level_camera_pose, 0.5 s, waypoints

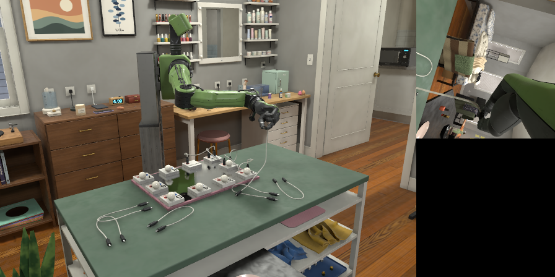R 217 333 1228, -33 33 -88, 93 -7 -37, 1, tips 14 35 125, 16 57 127, 6 45 65, -10 42 58. Base. Camera 1415, -1 29 96, 100 2 0
R554583557467533412593493463001t500500500i500500500m500500500r500500500 B500500500

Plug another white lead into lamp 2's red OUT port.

R555563560467525409592487463000t501510497i501491498
